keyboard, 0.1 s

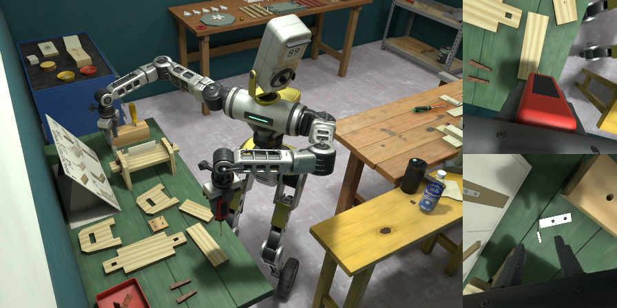R -509 1052 1416, 0 100 0, 22 0 98, 42. L -22 941 897, -5 100 7, 83 0 55, 42. Base. Camera 1988, 1 63 78, 100 -1 0

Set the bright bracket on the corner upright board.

R> f5 s1 L> x10
